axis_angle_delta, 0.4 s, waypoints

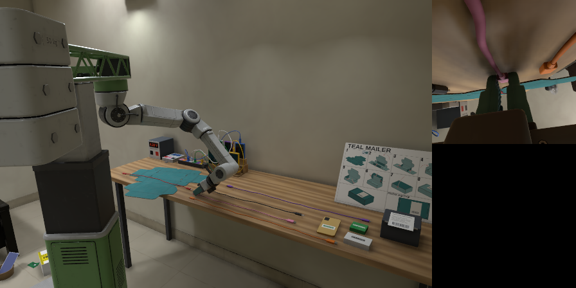R 442 -346 18, 46 62 -64, -80 60 0, 12. Base. Camera -946 -432 626, 97 -1 -25, -2 -100 -3

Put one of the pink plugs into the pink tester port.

position: 9.7 6.7 10.0; rotation: -0.82 -0.12 0.56 23.5; gripper: 0.0
base: 0.0 0.0 0.0
